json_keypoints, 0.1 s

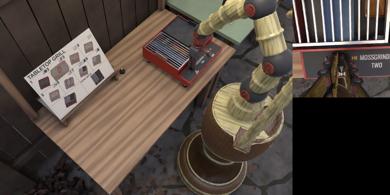R 373 -190 934, 1 0 -100, -24 -97 -1, 11. Base. Camera 184 793 2218, 23 -44 -87, -89 -45 0
{"arm": {"points": [372.0, -190.1, 1053.7, 376.3, -174.5, 933.8, 369.0, -204.7, 933.6]}, "base": [0.0, 0.0, 0.000]}

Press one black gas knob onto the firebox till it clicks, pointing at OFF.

{"arm": {"points": [375.0, -190.6, 1054.3, 377.7, -181.1, 934.3, 373.0, -200.6, 934.4]}}
